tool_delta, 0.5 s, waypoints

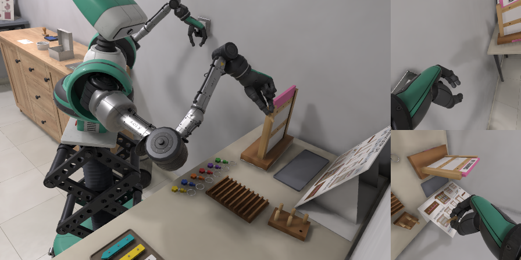R 252 413 820, 48 65 -59, 62 21 75, 1, tips 15 38 124, 24 56 126, 6 52 125, -10 43 56, -22 42 51. L 35 407 1512, 7 100 -1, -99 6 -9, 21, tips 15 -29 124, 24 -65 125, 7 -65 125, -10 -40 66, -22 -39 59. Base. Camera 738, 3 52 85, 100 -6 0

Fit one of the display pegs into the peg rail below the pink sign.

R573595442499472482499t501512495i497489496m500496498r500500500l501499501 L500500500500500500499t500500500i500500500m500500500r500500500l500500500
